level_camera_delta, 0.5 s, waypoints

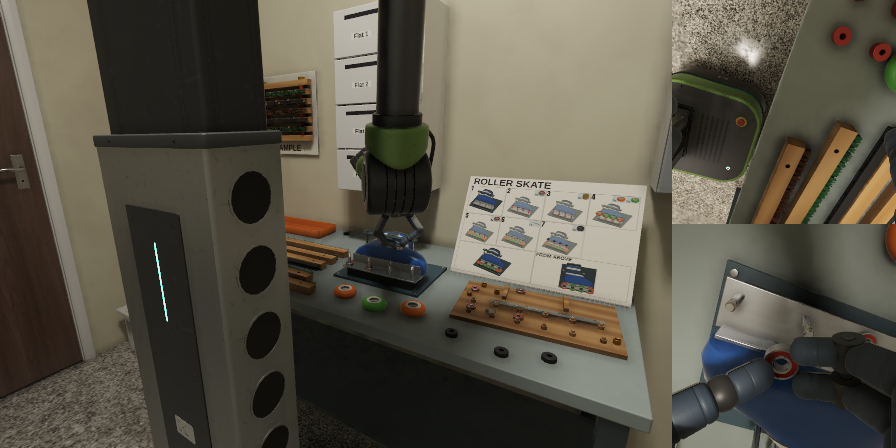R 153 312 905, 1 100 0, -99 1 17, 9, tips 0 -14 128, 12 12 130, -12 12 130. L -425 261 1061, 0 100 0, 36 0 93, 126, tips 0 75 145, 12 -74 147, -12 -74 147. Base. Camera 426, -1 26 97, 100 3 0

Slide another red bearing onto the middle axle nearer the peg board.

R481507506501497501491t500506496i500496498m500496498 L500500500 B500500500
